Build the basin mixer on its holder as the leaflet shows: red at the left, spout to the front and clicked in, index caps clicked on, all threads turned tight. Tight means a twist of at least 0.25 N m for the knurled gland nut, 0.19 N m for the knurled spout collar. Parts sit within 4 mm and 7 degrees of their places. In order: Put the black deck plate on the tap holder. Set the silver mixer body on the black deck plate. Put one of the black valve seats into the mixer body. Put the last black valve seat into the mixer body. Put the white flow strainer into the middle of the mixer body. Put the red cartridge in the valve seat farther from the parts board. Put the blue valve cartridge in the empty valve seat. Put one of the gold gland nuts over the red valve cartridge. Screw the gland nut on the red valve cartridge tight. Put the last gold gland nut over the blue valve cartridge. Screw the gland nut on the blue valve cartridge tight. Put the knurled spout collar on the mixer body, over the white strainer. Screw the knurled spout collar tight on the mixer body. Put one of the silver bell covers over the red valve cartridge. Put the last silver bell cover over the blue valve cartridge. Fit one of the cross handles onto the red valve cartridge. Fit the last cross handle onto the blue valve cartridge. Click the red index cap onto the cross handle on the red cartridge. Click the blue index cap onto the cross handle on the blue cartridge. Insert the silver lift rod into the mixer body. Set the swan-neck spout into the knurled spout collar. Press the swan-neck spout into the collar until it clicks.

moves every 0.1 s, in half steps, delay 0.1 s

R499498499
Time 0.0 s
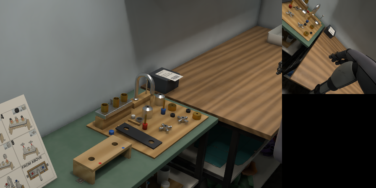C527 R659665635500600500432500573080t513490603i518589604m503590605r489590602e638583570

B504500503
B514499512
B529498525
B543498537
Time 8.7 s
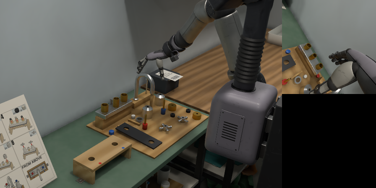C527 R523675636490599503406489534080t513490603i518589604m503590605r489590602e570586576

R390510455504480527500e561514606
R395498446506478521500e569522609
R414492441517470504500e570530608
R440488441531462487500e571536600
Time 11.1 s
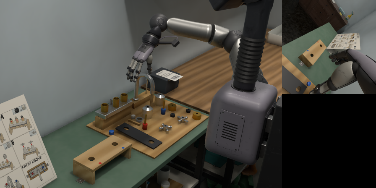C527 R516665614499600500441500419080t513490603i518589604m503590605r489590602e600634633

hold
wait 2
Ri501500500r500487501
Ri502500500m501500500r500463494
Rm502500500r502447471
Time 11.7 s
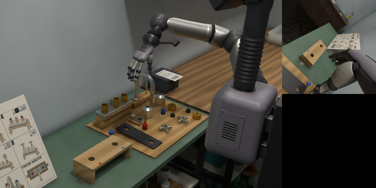C527 R516665614500600500441500419080t513490603i518589604m503590605r489583603e600634633

Rr502458456
Rr502481463
Rr501496481
hold
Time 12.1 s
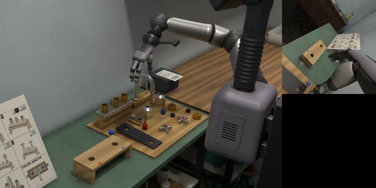C527 R516665614500600500441500419080t513490603i520589604m505590605r491534561e600634633

R500500497t500502501i500496501m500498500r500500496
R500508497t500505501i500492501m500495500
R500520497
R501548496502500501500t500505501i500495500m500495500
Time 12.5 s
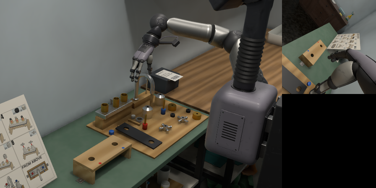C527 R516666614500600500441500419080t513492604i520583605m505587605r492534556e600634633

R503578497m500495500
R503604497503500503500m500495500
R501622498
R501628498503498503500
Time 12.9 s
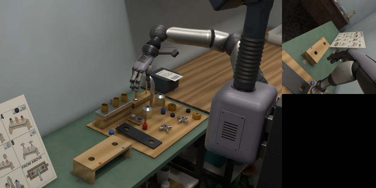C527 R516678614499600501441500419072t513496605i520580605m505581605r491534556e601637634

R503632497503498503500t500502499
R503632497503500503500t500502499
R503632497503500503500t500504501i500497501m500497500r500500499
R503628497503500503500t500501500i501500500m500499500e487540503
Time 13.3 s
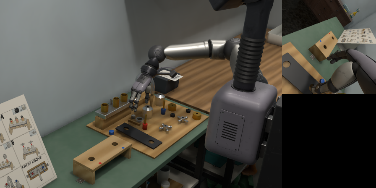C527 R516698614498600502441501419069t513498604i520580605m505580605r491534556e601642634

R503622497505500504500m500501500
R503602497m500501500
R503578497i500501500m500501500r500500501
R500550497
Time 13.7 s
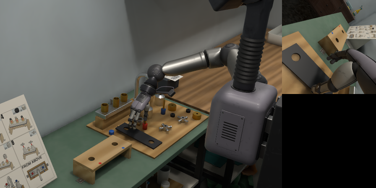C527 R516717614496600504441501419067t513499605i520580605m505579605r491534555e599648635

R500526497
hold
hold
hold
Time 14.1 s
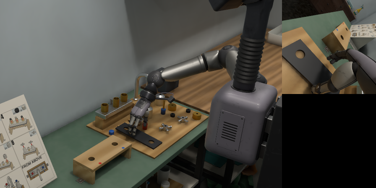C527 R516722614496600504441501419068t513499605i520580605m505580605r491534556e598650634

R501514496
R502530494500500503500
R502542494
R503540497
R501528498
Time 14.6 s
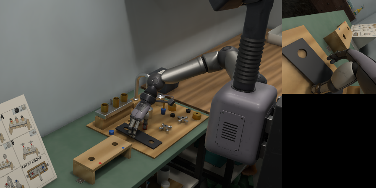C527 R517725614495600504441501419068t513499605i520580606m505580605r491534556e597651634

hold
hold
hold
hold
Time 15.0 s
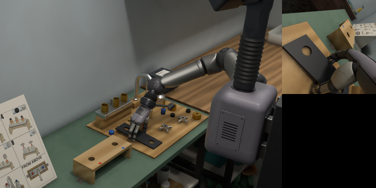C527 R517729614495600504441500419068t513499605i520580605m505580605r491534556e596652634

R500498497t500505500i500496500m500495500
hold
Ri500496500m500495500
Rt500504500i500496500m500495500
Rt500505500i500496500m500495500
